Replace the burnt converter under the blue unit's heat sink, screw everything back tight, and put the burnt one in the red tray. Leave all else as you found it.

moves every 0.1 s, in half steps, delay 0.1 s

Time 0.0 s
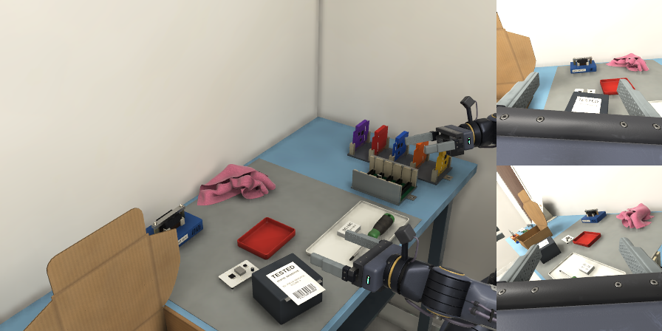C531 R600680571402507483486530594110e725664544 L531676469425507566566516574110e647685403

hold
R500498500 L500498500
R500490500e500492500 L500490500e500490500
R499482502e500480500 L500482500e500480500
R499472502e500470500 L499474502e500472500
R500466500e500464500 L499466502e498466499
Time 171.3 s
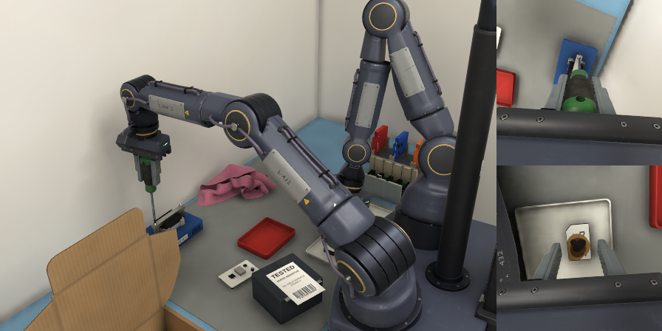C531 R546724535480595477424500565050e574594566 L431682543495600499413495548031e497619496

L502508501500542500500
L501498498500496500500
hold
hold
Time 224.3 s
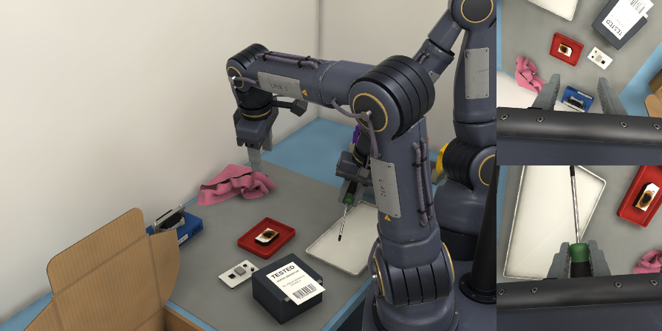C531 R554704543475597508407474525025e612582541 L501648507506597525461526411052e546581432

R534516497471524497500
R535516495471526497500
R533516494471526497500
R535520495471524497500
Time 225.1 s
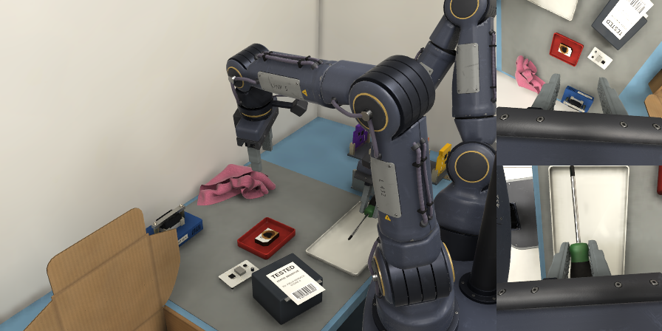C531 R568714541476594475422496562025e613589560 L501648507506597525461526411052e546581432

R511552497
R505538499
hold
R501502498
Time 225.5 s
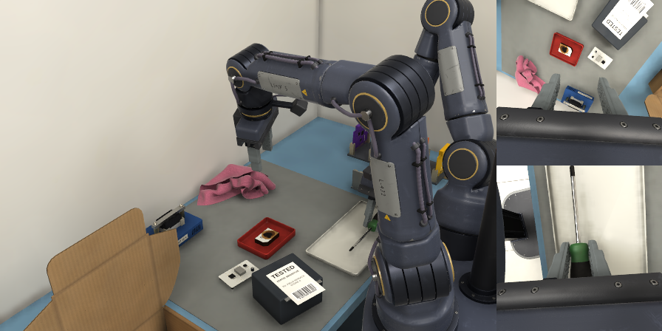C531 R569724541475593472425500566025e608597570 L501648508506597525462526411052e546581432

hold
hold
R503512499
R503528499
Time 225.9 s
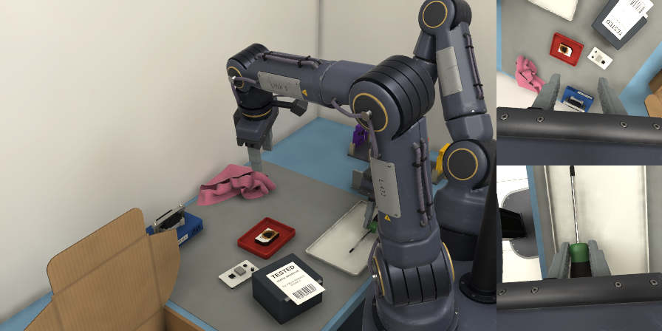C531 R569725541475593472425500566025e608598571 L501648507506597525461526411052e546581432

R503530499
R503522499
R502510497
hold
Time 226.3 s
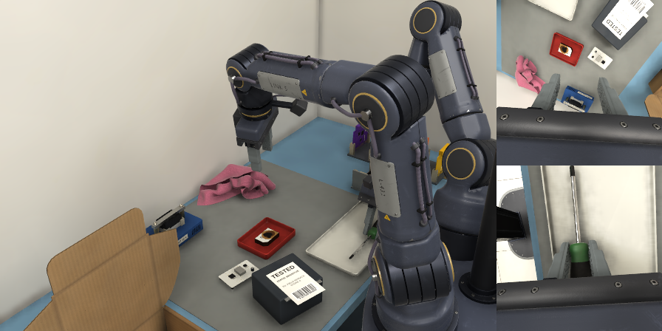C531 R570730541475593472425500566025e605603577 L501648507506597525462526411052e546581432

hold
hold
R503498499500500500519
hold
hold
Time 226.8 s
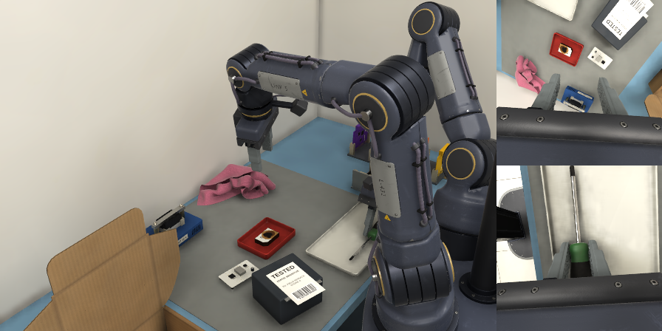C531 R570730541475593472425500566025e605603577 L501648507506597525461526411052e546581432

hold
hold
hold
R500498500
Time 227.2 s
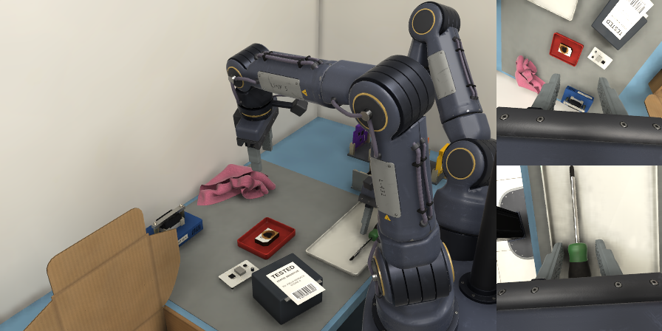C531 R570730541475593472425500566044e605603577 L501648507506597525461526411052e546581432

R505484503
R511464509
R516438516
R518418517
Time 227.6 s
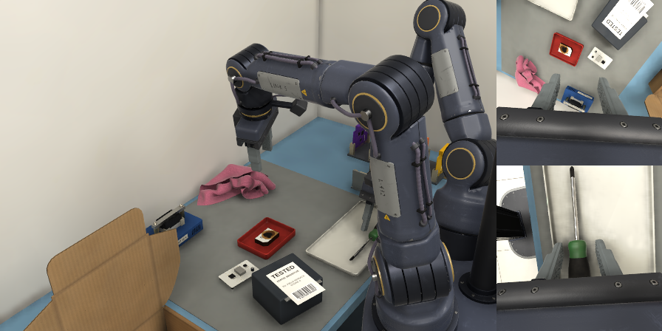C531 R571725542475593472425500566044e612595569 L501648507506597525461526411052e546581432

R514406512
R508406507
R503426502
R503450499
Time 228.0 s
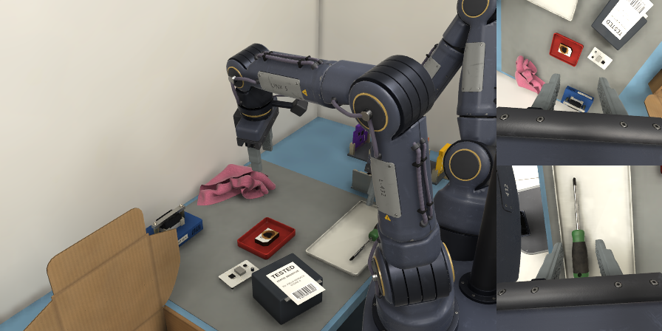C531 R573706545475593472425499566044e629585548 L501648507506597525461526411052e546581432

R501474498
hold
hold
hold
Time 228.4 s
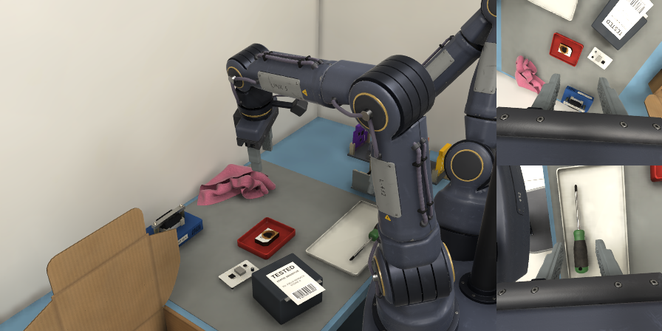C531 R574701545475593472425500566044e632584546 L501648507506597525462526411052e546581432

hold
hold
R500500500
hold
hold
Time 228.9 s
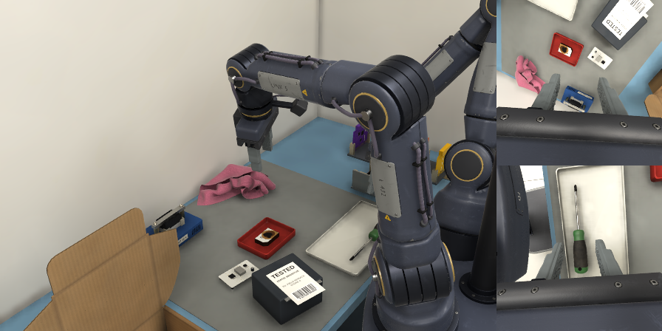C531 R573702545475593472425500566044e632584546 L501648507506597525461526411052e546581432

R501498498
hold
hold
hold
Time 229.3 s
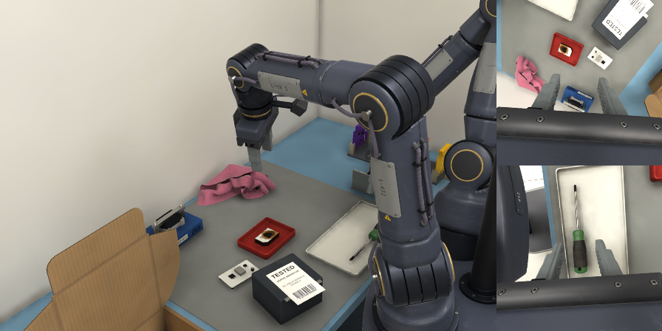C531 R573702545475593472425500566044e632584546 L501648507506597525461526411052e546581432

hold
hold
hold
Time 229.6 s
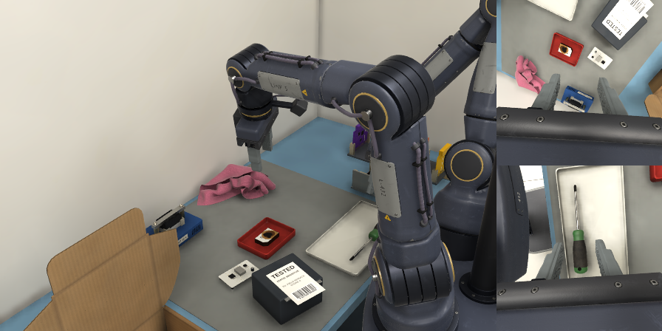C531 R573702545475593472425500566044e632584546 L501648507506597525461526411052e546581432

hold
hold
hold
hold
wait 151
done
